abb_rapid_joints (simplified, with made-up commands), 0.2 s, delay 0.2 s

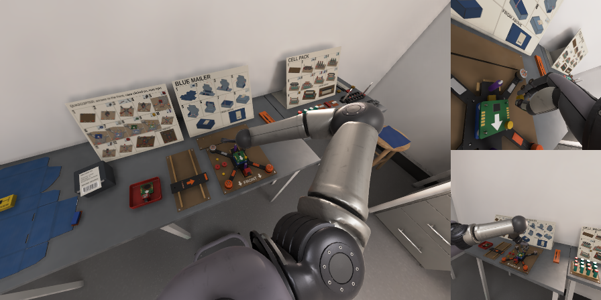R joints 115 57 35 114 -132 -65 118, 481 -279 77, 0 0 -100, 71 -71 0, 4, tips 13 31 104, 20 49 105, 5 47 105, -8 36 47. Torso joints 813. Base. Head -22 55. Camera 118 -29 665, 53 -21 -82, -38 -93 0
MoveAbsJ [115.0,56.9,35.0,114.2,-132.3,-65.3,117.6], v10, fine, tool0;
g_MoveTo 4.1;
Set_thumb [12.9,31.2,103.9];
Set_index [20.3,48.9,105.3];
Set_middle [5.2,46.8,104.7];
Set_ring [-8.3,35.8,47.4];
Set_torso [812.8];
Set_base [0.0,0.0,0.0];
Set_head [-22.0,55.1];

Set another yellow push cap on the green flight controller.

MoveAbsJ [114.2,54.5,36.1,115.0,-131.5,-66.6,119.9], v50, fine, tool0;
g_MoveTo 0.0;
Set_thumb [13.7,42.8,99.7];
Set_index [18.8,42.3,103.1];
Set_middle [4.8,42.4,102.0];
Set_ring [-8.3,35.0,48.1];
